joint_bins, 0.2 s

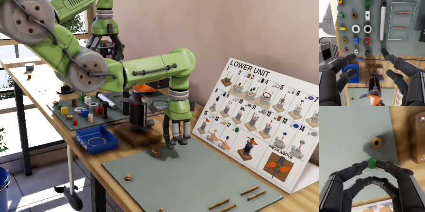R joints -5 33 -2 59 145 110 74, 598 -150 46, 0 0 -100, 26 97 0, 12, tips 18 -14 145, 18 15 146, -18 5 141, -18 -5 141. L joints 5 2 63 49 119 149 -66, 549 239 224, 0 0 -100, 100 0 0, 65, tips 19 41 146, 18 -41 147, -18 -41 147, -18 41 147. Torso joints 817. Base. Camera 20 -906 555, 52 77 -38, 84 -55 4

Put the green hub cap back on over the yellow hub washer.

123 121 141 144 110 161 115 0 128 128 128 128 128 128 128 128 128 128 128 128 128 128 128 128 128 128 128 132 128 128 128 128 128 128 128 128 128 128 128 128 128 128 128 128
